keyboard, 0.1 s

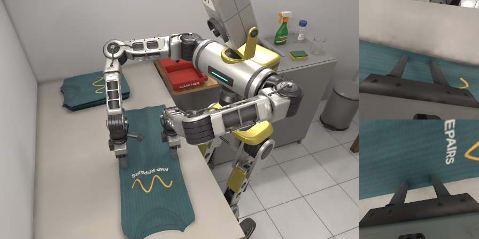R -243 938 770, 0 100 0, 20 0 -98, 61. L -36 937 814, 1 100 0, 20 0 -98, 59. Base. Camera 1748, -1 68 73, 100 1 0

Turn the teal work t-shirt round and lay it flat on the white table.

R> f4 L> f4
